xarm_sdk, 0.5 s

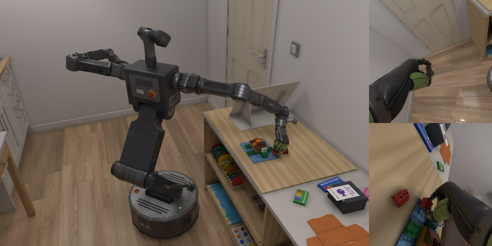R 85 -749 49, -29 30 -91, -72 -69 0, 15, tips 15 26 124, 15 67 125, 7 45 63, -10 43 56, -22 41 51. L 276 421 232, 2 0 -100, -92 39 -1, 0, tips 33 -78 94, 29 -110 121, 5 -41 64, -9 -38 59, -22 -37 54. Base. Camera -1362 -1016 1118, 73 43 -52, 48 -87 -5
right.set_servo_cartesian([84.6, -749.1, 49.3, -179.8, 24.6, -46.2])
right.set_gripper_position(132)
right.move_thumb(15.1, 26.1, 124.4)
right.move_index(15.0, 66.9, 125.1)
right.move_middle(6.7, 45.0, 62.9)
right.move_ring(-9.9, 42.8, 56.1)
right.move_little(-21.8, 41.4, 50.9)
left.set_servo_cartesian([276.0, 421.1, 232.5, -179.2, 0.6, -113.2])
left.set_gripper_position(0)
left.move_thumb(32.8, -77.9, 94.5)
left.move_index(28.9, -109.8, 121.3)
left.move_middle(5.1, -40.6, 63.5)
left.move_ring(-9.4, -37.5, 59.0)
left.move_little(-21.6, -37.3, 54.1)
base.move(0.0, 0.0, 0.0)

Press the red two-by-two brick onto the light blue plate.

right.set_servo_cartesian([86.2, -748.4, 50.4, -179.8, 24.5, -46.1])
right.set_gripper_position(2)
right.move_thumb(16.6, 45.2, 119.3)
right.move_index(17.8, 48.6, 119.6)
right.move_middle(6.8, 45.0, 62.8)
right.move_ring(-10.1, 42.3, 55.9)
right.move_little(-21.1, 40.7, 51.5)
left.set_servo_cartesian([275.9, 421.4, 232.4, -179.2, 0.6, -113.2])
left.move_thumb(33.1, -78.4, 95.0)
left.move_index(28.8, -109.3, 121.2)
left.move_middle(5.1, -40.6, 63.4)
left.move_ring(-9.5, -37.6, 59.0)
left.move_little(-21.9, -38.1, 54.9)
